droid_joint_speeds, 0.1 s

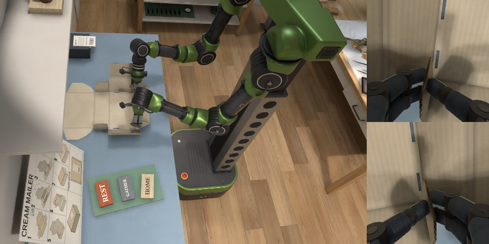R joints -9 4 106 28 -98 108, 488 -128 69, 5 -19 -98, -5 -98 18, 0, tips 0 -5 143, 12 8 146, -12 8 146. L joints -14 6 103 28 -98 108, 495 94 69, 6 18 -98, -2 -98 -19, 0, tips 0 5 143, 12 -8 147, -12 -8 146. Torso joints 714. Base. Camera 587 846 1313, -21 -50 -84, -98 14 17

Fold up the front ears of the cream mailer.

[-0.05, -0.24, 0.03, -0.14, 0.71, -0.34, 1.00, 0.000, 0.000, 0.000, 0.000, 0.000, 0.000, 0.000, 0.000, 0.000, -0.05, -0.22, 0.02, -0.15, 0.70, -0.28, 1.00, 0.000, 0.025, 0.025, 0.000, -0.018, 0.012, 0.000, -0.017, 0.014, -0.001, 0.000, 0.000, 0.00]
